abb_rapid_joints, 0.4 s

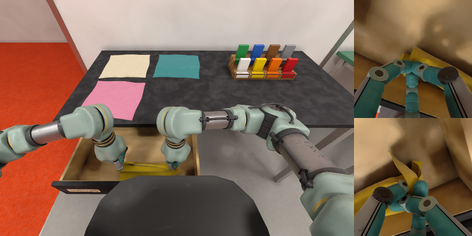R joints 69 13 -85 118 114 -123 -65, 352 6 759, 0 0 -100, -87 -50 0, 14, tips 0 2 142, -25 -13 126, 14 3 130. L joints 59 49 -70 133 115 -124 -88, 354 212 764, 0 0 -100, 87 -50 0, 0, tips 0 5 146, 6 -3 146, -10 -7 147. Torso joints 266. Base. Head 0 49. Camera 104 1 1298, 66 0 -75, 0 -100 0
T_ROB_R: MoveAbsJ [68.9,13.3,-85.2,117.8,114.0,-122.9,-65.3], vmax, fine, tool0;
T_ROB_R: g_MoveTo 14.4;
T_ROB_R: Set_thumb [0.0,2.5,142.0];
T_ROB_R: Set_index [-25.2,-13.4,126.0];
T_ROB_R: Set_middle [14.3,3.1,130.1];
T_ROB_L: MoveAbsJ [58.7,49.3,-70.2,132.7,115.1,-124.1,-88.5], vmax, fine, tool0;
T_ROB_L: g_MoveTo 0.0;
T_ROB_L: Set_thumb [0.0,4.7,145.9];
T_ROB_L: Set_index [5.9,-3.2,146.2];
T_ROB_L: Set_middle [-9.7,-7.4,147.1];
Set_torso [265.6];
Set_base [0.0,0.0,0.0];
Set_head [0.0,48.7];

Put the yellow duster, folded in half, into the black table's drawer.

T_ROB_R: MoveAbsJ [63.9,13.5,-82.5,112.1,109.8,-124.3,-71.8], vmax, fine, tool0;
T_ROB_R: g_MoveTo 20.0;
T_ROB_R: Set_thumb [0.0,15.4,132.0];
T_ROB_R: Set_index [-23.8,-14.1,126.9];
T_ROB_R: Set_middle [9.5,-5.2,131.3];
T_ROB_L: MoveAbsJ [54.2,47.4,-68.1,126.2,109.9,-122.8,-95.2], vmax, fine, tool0;
T_ROB_L: g_MoveTo 31.0;
T_ROB_L: Set_thumb [0.0,-19.6,128.8];
T_ROB_L: Set_index [-23.4,13.7,119.9];
T_ROB_L: Set_middle [21.9,12.5,120.4];
